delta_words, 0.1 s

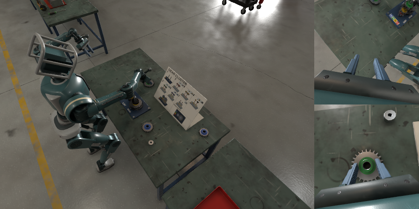R -85 1184 1153, 35 87 36, 73 -1 -68, 50. L -585 974 1296, 47 87 -15, -28 -1 -96, 43. Base. Camera 1213, -1 80 60, 100 1 0

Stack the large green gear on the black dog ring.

R close 40 B500500500
